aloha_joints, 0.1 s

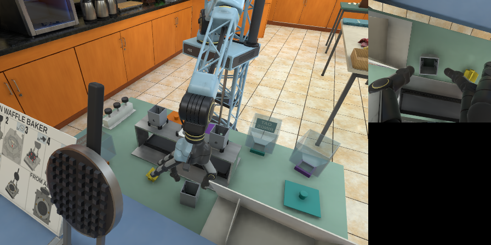R joints -47 60 -20 73 22 44 86, 757 492 116, 11 5 -99, 44 -90 0, 73, tips 0 -50 175, 30 125 157, 0 47 178, -30 125 157. Torso joints 516. Camera 1123 800 732, -58 -54 -61, -69 72 2
[-0.815, 1.042, -0.341, 1.281, 0.393, 0.763, 1.495, 0.48, 0.000, -0.050, 0.175, 0.030, 0.125, 0.157, 0.000, 0.047, 0.178, -0.030, 0.125, 0.157, 0.516]

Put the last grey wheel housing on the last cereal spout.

[-0.819, 1.065, -0.341, 1.274, 0.400, 0.749, 1.514, 0.49, 0.000, -0.050, 0.176, 0.030, 0.125, 0.157, 0.000, 0.047, 0.178, -0.030, 0.124, 0.157, 0.516]
